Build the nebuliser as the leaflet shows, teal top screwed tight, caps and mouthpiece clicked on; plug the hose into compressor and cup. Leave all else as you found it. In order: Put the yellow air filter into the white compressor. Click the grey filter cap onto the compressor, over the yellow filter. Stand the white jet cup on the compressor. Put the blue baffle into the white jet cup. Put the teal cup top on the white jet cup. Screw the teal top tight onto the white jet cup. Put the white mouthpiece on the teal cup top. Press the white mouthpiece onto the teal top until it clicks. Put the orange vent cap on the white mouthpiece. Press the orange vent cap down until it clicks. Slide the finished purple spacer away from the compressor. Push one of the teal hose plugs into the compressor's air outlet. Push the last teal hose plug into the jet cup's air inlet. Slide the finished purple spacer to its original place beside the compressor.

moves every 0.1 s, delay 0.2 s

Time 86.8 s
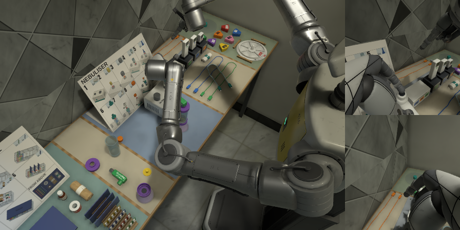C553 R509701526450582526546500589060t510499634i516603636m507547580r489543571e597624507 L501712474550579535555503416020t514475634i516424635m507453580r489456571e506691348

R473498451500492501500t502509500i500490500 L500483496500500500500
R474498451500492501500t502510500i500490500 L495485484499496500500
R474499452500492500500t500503500i500497500 L489492471499491500500
R473498451500492500500t501512499i501488499m500500498r500500498 L484499460500488499500e492513463
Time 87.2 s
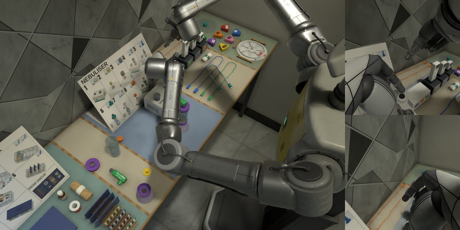C553 R497701506446582520536500593042t512511634i516590636m507547580r489543571e584624502 L501708473549579536555504417020t514475634i516423635m507453580r489456571e505689346

R473498451500492500500t500501500i500498500m500499500r500501500 L480505452500486499500
R473499451500492501500t500501500i500499500m500500501r500500501e468501478 L479509448499484500500
R474499452500491501500t500498500m500500501r500500501 L479509447499484500500
R474499452500491500500 L480509448499484500500
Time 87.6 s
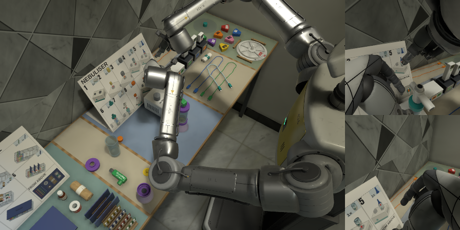C553 R483701482444582513523500597032t513517634i516583635m507547580r489544571e570625493 L491709453540580546573503432021t514475634i516423635m507453580r489456571e502697328

R474500453500492500500 L479510449499484499500
R474504453500492501500 L478510448499485499500
R474510453500491501500 L479510448499485500500
R476518456500491501500 L479509448499484500500e509510462
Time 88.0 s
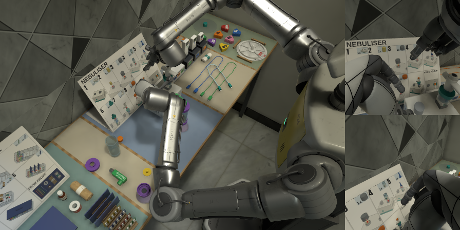C553 R471702462443582506511500599032t513517634i516584635m507547580r489544571e557627482 L481713431528580553587502451021t514475634i516423635m507453580r489456571e505706309

R478526460500491501500 L479509449499484500500
R481534466500491501500 L479510449499484500500
R484541471500491501500 L479510450498484499500
R486544474500491501500 L479509451498484499500
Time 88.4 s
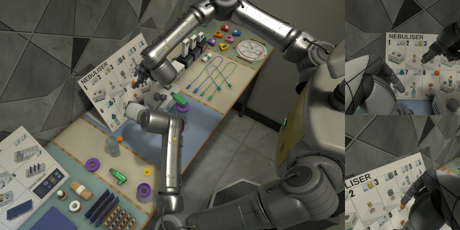C553 R461713443442582499498500600032t513517634i516584635m507547580r489544571e546635471 L470717408514580558597502474021t514475634i516423635m507453580r489456571e511711292

R487546475500491501500 L478509450499484500500e513504471
R487546476499491500500 L479510450499484500500e513503471
R487546476499492500500 L479510450499484500500e513503475
R487546477500492501500 L480509452499484500500e513503478
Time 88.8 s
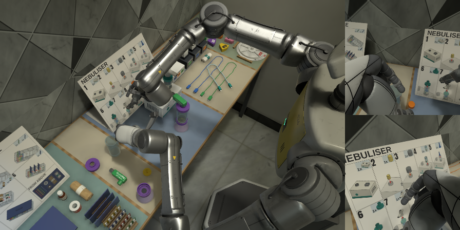C553 R455731433443582492486500599032t513517634i516584635m507547580r489544571e540649462 L461721389502581559600501495021t514475634i516423635m507453580r489456571e517713278

R487546477500492501500 L482508456498485500500e512502482
R488545478500492501500 L486506467498489500500e508501488
R489542479500492501500 L490504478499492500500e505501493
R492532485500494501500 L496502490
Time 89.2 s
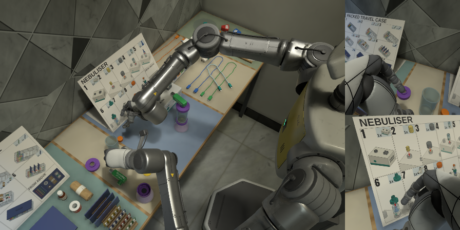C553 R448751421444582485474500597032t513517634i516584635m507547580r489544571e536665450 L452725368490582557598500518021t514475634i516423635m507453580r489456571e522714269

R496520491500496501500 L500499498
R499509497
R501502501
hold
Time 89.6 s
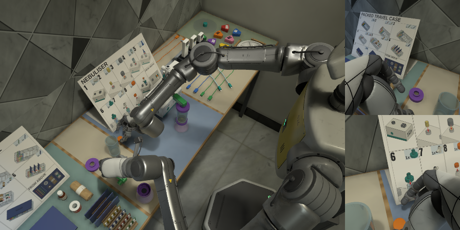C553 R444763415445581481466499594032t513517634i516584635m507547580r489544571e536673444 L449726364487582556597500522021t514475634i516423635m507453580r489456571e523714268

hold
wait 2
L502499502
R501498502
hold
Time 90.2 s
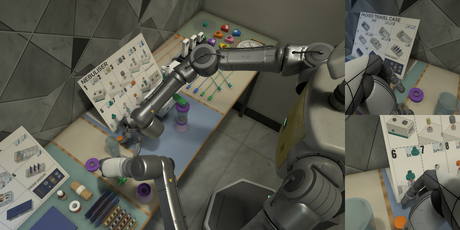C553 R444764415445581481466499594032t513517634i516584635m507547580r489544571e536673444 L449726364487582556597500522021t514475634i516423635m507453580r489456571e523714268

hold
hold
R502506501t501503500i500496500
R502513501499500500500t501505500i500495500
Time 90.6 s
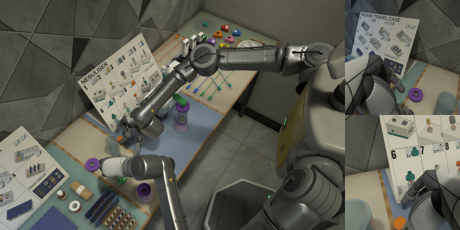C553 R444763415445581481466499594032t513517634i516584635m507547580r489544571e536673444 L450726365487582556597500522021t514475634i516423635m507453580r489456571e523714268

R502514501i500495500 L501499501
R502510501t501503500i500495500
R501505500t501503500i500495500
R501503500i500495500
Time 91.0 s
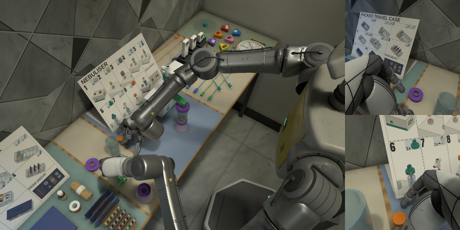C553 R444769415445581480466500594025t514522634i517578636m507547580r489544571e536677442 L449726365487582556597500522021t514475634i516423635m507453580r489456571e523714268

Rt501503501i500495500
R502500501t500503501i499495500
Rt501504500i500495500
Rt501506500i500494500
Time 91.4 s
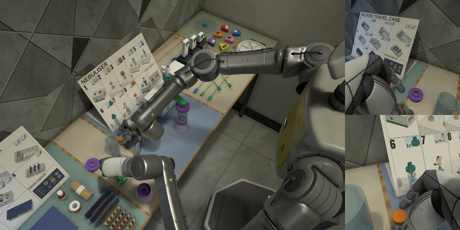C553 R444770415445581480466501594018t514525635i516571636m507547580r489544571e536678442 L450726365487582556597500522021t514475634i516423635m507453580r489456571e523714268

Rt501506500i500494500
Rt501506500i500494500
R502499501t501505499i501495499
R502492501t501512497i502490496m500500498r500500498
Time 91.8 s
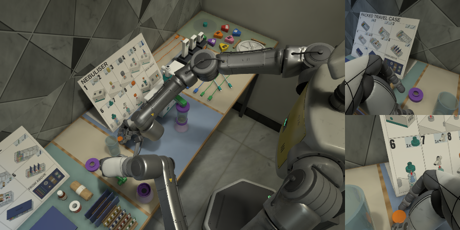C553 R444770415445581480466501594014t515527635i516567636m507547580r489544571e537678442 L450726365487582556597500522021t514475634i516423635m507453580r489456571e523714268

R502482502t501516495i502485494m500500496r500500497
R506467507500498500500t501510497i501491497r500500497
R511455512500495500500t500508498i501493498m500500497r500500497
R513449516500493500500t500509498i501492498m500500497r500500497
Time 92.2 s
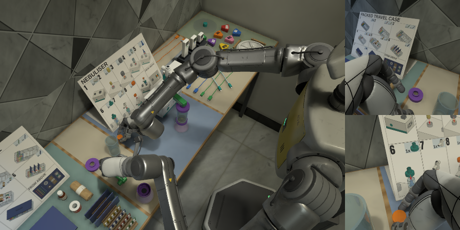C553 R445760417445581479464500593012t515528634i517566635m507547577r489544568e536672447 L449726365487582556597500522021t514475634i516423635m507453580r489456571e523714269

R514448518500493500500t501511498i502490497m500500497r500500497
R515448518500492500500t501513497i502488496m500500497r500500497
R515447518499492499500t501515497i502487496m500500497r500501497
R515447518499492499500t501516496i502485495m500500497r500501497
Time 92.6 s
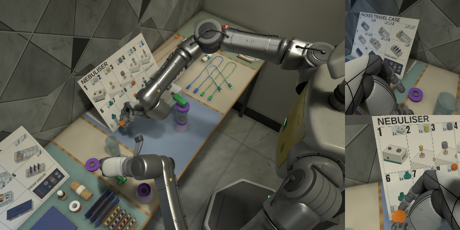C553 R451738424448581473454500589012t515528634i517566635m507548573r489544564e540652463 L450726365487582556597500522021t514475634i516423635m507453580r489456571e523714268

R516447519500492500500t501518495i502484494m500500497r500501497e522460529
R518449521500492500500t501518495m500500497r500501498e526459528
R520453525499491499500t501518495m500501497
R525462531499491499500t501518495r500502499
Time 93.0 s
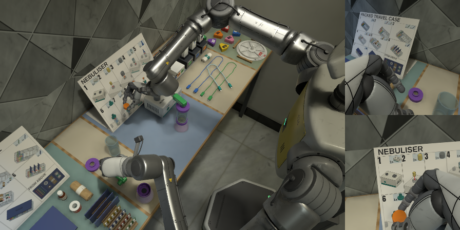C553 R458716432451581467444500583012t515529634i517566635m507548569r489545561e551634477 L450726365487582556597500522021t514475634i516423635m507453580r489456571e523714268

R531472538500491500500t501517495
R534483542500492500500t501517495
R536492544499492500500t501517495e546490532
R536498544499492500500t501517495
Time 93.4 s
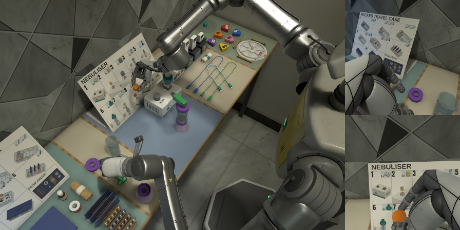C553 R470706446455581462436500577012t515529634i517566635m507549568r489547560e569624492 L450726365487582556598500522021t514475634i516423635m507453580r489456571e523714268

R537499543500492499500t501517495
R537500543500493499500t501517495
R536499543499493500500t501517496e542492515
R535500542499492500500t501517496e537487509
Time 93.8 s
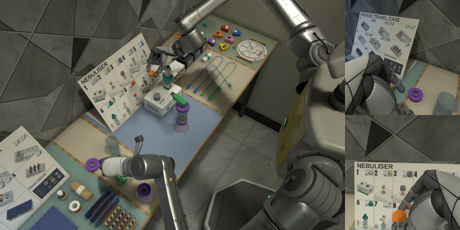C553 R487705467461581456427501568012t515529634i517566635m507549568r489547560e591621504 L450726365487582556597500522021t514475634i516423635m507453580r489456571e523714268

R532502538500493500500t501518496e530489505
R520508524500496500500t501518495e517501505
R509513510t501518495e503510504
R502511501t500515496i502486496e496508502
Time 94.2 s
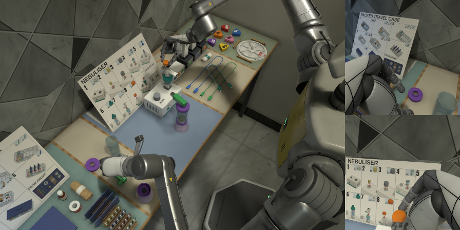C553 R499708481464581453421501562012t515529634i517566635m507549568r489547560e606618508 L450726365487582556597500522021t514475634i516423635m507453580r489456571e523714268

Rt500510498i501491498e495503500
Rt500508498i501493498
Rt500508498
Rt500508498m500500501r500499501
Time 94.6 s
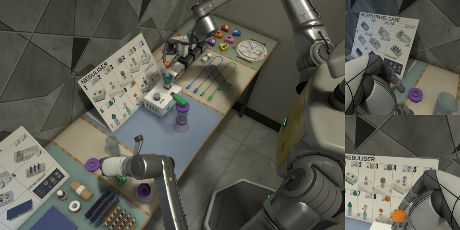C553 R499710481465581453421501562013t515529634i517567636m507549568r489547560e605620508 L450726365487582556597500522021t514475634i516423635m507453580r489456571e523714268

Rt500508498
R501500497t500508498
Rt500508498
R501499497t500508498
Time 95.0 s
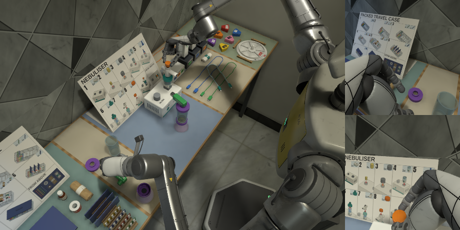C553 R499710481465581453421501562013t515528634i517567635m507548568r489546561e605621509 L450726365487582555597500522021t514475634i516423635m507453580r489456571e523714268

R501499498t500508498
Rt500508499
Rt499508499
R501500499t499508498
